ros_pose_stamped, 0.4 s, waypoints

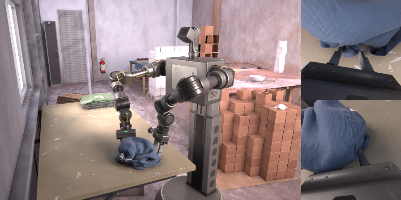R 595 14 827, 33 53 -79, 85 -53 0, 37. L 463 119 818, 25 -7 -97, -28 -96 0, 51. Base. Camera 1244 1032 1467, -60 -75 -27, -78 63 0
right_pose: {position: {x: 0.5950, y: 0.0139, z: 0.8270}, orientation: {x: -0.827, y: -0.458, z: -0.286, w: 0.159}}
right_gripper: {position: 0.0370}
left_pose: {position: {x: 0.4627, y: 0.1190, z: 0.8181}, orientation: {x: 0.982, y: -0.138, z: 0.129, w: 0.019}}
left_gripper: {position: 0.0506}
base: {forward: 0.0000, left: 0.0000, turn_left: 0.000}

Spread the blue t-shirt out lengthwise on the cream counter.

right_pose: {position: {x: 0.5915, y: 0.0135, z: 0.8453}, orientation: {x: -0.828, y: -0.459, z: -0.282, w: 0.157}}
left_pose: {position: {x: 0.4626, y: 0.1181, z: 0.8177}, orientation: {x: 0.982, y: -0.138, z: 0.129, w: 0.019}}
